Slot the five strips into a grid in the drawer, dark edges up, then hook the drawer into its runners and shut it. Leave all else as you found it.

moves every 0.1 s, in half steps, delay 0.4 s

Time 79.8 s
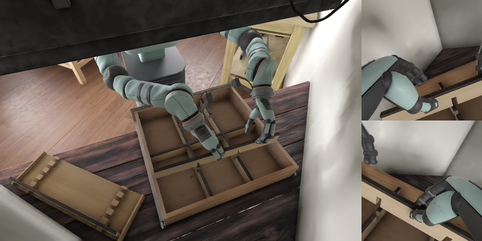C550 R521628322544590501531487406003t513531605i517547605m504547606e434604387 L547622332467586462458522588036t512485605i518436605m504436605e566603441

L498506502t500495500i500506500m500505500
L496502502502500500500t500496500i500506500m500505500
L498500502t500496500i500506500m500505500
Rt500522491i499487495m500494497 L498498502t500495500i500506500m500505500
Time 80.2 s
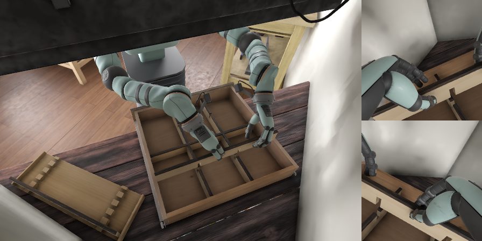C550 R521628322545589502533486407003t513531605i517547605m504547606e433605386 L547627332463588470461515591025t513479605i518442606m504441605e564604440

L498498502502502500500t500495500i500506500m500505500
Lt500495500i500506500m500505500
L496496502500500500500t500495500i500507500m500505500
Lt500500499i500502500m500505500
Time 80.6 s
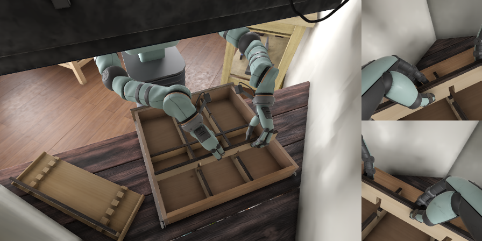C550 R520628322545589502533486407003t513531605i517547605m504547606e433605387 L547628332463588471461513591015t513475605i518448606m504446605e563604439

Li500501499m500505500
Lt500495499i500504499m500501500
Lt501486497i499509497m500501499
Lt502479493i499514495m500503497
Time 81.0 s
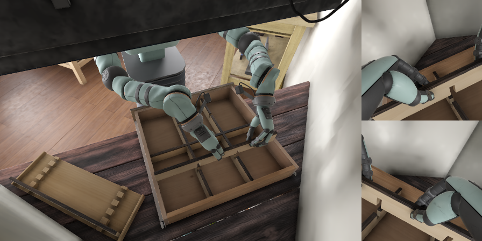C550 R520628322545589502533486407003t512531605i516547605m504547606e433605387 L547629331462588472461512591006t513472605i518453607m504452606e563604439

Lt503476491i498517493m500507496
hold
L494496504
hold
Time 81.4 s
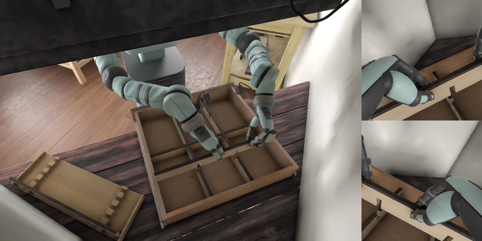C550 R520628322545589502533486407003t512531605i516547605m504547606e433605387 L547629331462588472461512591005t512471605i518454606m504453606e563604439

L496496502
hold
hold
R502494502512500508500 L502498498512502506500t502476490i493516492m500505497
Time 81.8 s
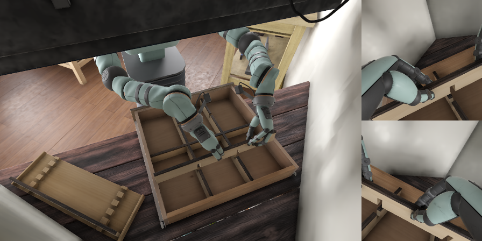C550 R520628322545589502533486407003t511531605i516547605m504547606e433605386 L547629332463588472461512591003t513471605i523456606m504454605e563604439

R508494502524502513500 L506500496524502513500
R506496506516502512500 L506502500516502514500
R502500508504500510500 L502506504504502508500t504476490i498516493
R500502508t503522491 L502508506
R498504508 L500506506498500500500
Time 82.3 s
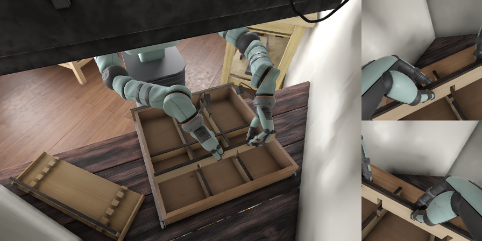C550 R521628322543590506533490406003t511531605i516547605m504547606e436602387 L547629331461589475461508592003t513471605i522456606m503454605e562603437

R496508508500500498500 L500506504500500498500
R494510506500500494500 L498506502502500496500
R492508504500500494500 L496504502502500494500
R492506504502500494500 L494502500502500494500
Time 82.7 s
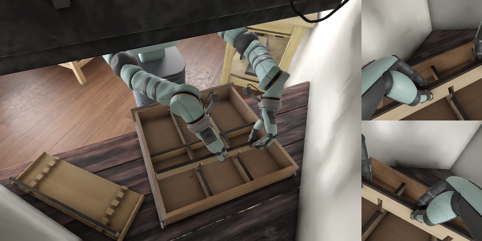C550 R522629322536592512533500406003t512531605i516547605m504547605e444593390 L549631331454587483462499593003t511470605i516455606m503454605e560602435

R492502504
L496496504500500498500
R494494506
hold
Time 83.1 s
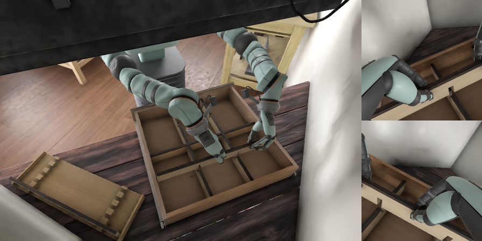C550 R522632322539591512533499406003t512531605i516547605m504547605e442597389 L548633331456588483462499593003t511470605i515455606m503454605e559602435

hold
hold
hold
hold
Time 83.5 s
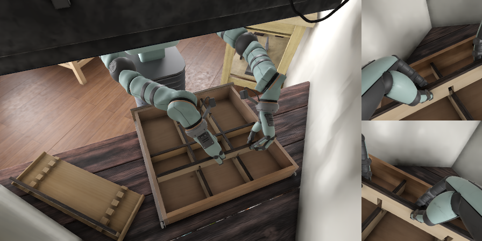C550 R522632322541590513533499406003t512531605i516547605m504547605e441598389 L548633331458589484462499593003t511470605i515455606m503454605e559602434

R494494508
hold
R494496506
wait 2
R492496504496500496500 L496494502496498496500
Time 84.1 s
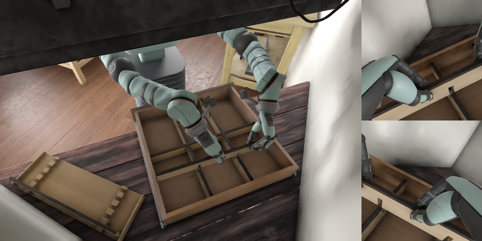C550 R522632322541590513533499405003t512531605i516547605m504547605e441598389 L548633331458589484462499593003t511470605i515455606m503454605e559602434

R490498504492498494500 L494494504492498494500
R492500504 L494496504
R494500504498500498500 L496500504498500498500
R496502504 L498504504
R496506504 L498508502
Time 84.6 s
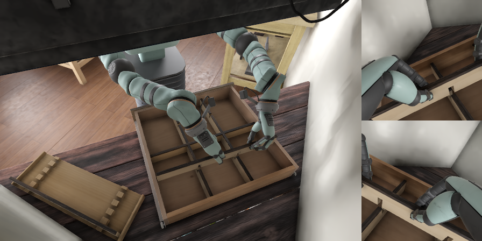C550 R522632322541590512533497405003t512531605i516547605m504547605e439600388 L548633331459590482462501592003t511470605i515455606m503453605e559602435

R496508504 L498508502
R494508504 L498508502
R494504504t503522490m499494497
hold
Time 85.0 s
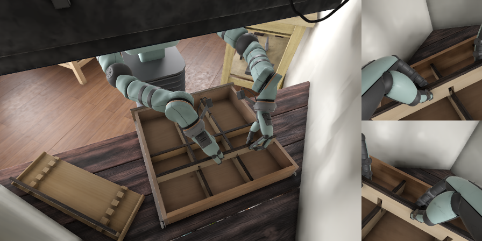C550 R521634322543590510533494406003t512531605i516547605m504547605e437603388 L548634331461590480462504592003t511470605i515455606m503453605e560604436

R496496504 L498496504
hold
L498496504
R496500506 L498502504
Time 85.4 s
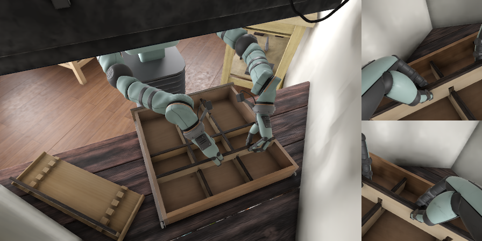C550 R521636322543590510533494406003t512531605i516547605m504547605e437604388 L548636331461590480462504592003t511470605i515455606m503453605e560605436

R496506506 L498508506498500500500
R496510504 L498512504
R496512504 L498512502
R496510504 L498510502
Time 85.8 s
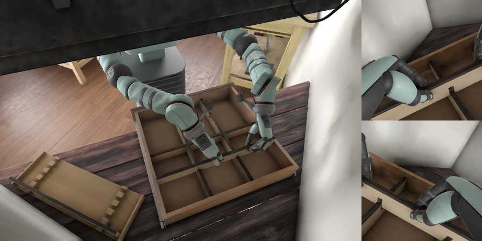C550 R521636322543590510533494406003t512531605i516547605m503547605e437604388 L548636331461590480462504592003t511470605i515455606m503453605e560605436

R496506504 L498506502
hold
hold
hold
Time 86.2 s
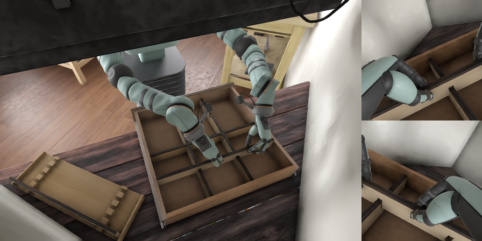C550 R521639322543590510533494406003t512531605i516547605m503547605e438605389 L548639331460589479462504592003t511470605i515455606m503453605e560606437

R494504504494500498500 L498502504496498498500
R494510506492500496500 L496508506492498496500
R494514506494500496500 L496512506494500496500t504477490m501505498
R496512504 L498510504
